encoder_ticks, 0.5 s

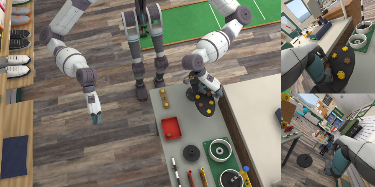R joints 16 53 -9 118 19 -56 39, 664 -415 992, 37 -7 -93, 93 -7 37, 13, tips 24 35 134, 26 82 136, 9 54 93. L joints 58 39 -61 111 19 -111 102, 652 206 934, 3 3 -100, -61 -79 -4, 15, tips 24 -33 134, 26 -83 136, 9 -53 87. Torso joints 547. Base. Camera 1260 -233 2255, -48 5 -88, 25 97 -8
2226,2652,1950,3393,2268,1412,2495,13,24,35,134,26,82,136,9,54,93,2704,2493,1351,3311,2267,786,3212,15,24,-33,134,26,-83,136,9,-53,87,547,0,0,2048

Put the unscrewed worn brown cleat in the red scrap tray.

2226,2651,1950,3393,2268,1412,2495,13,24,35,134,25,81,136,9,54,92,2718,2617,1314,3374,2324,1106,2916,13,24,-34,134,26,-82,136,9,-54,92,547,0,0,2048
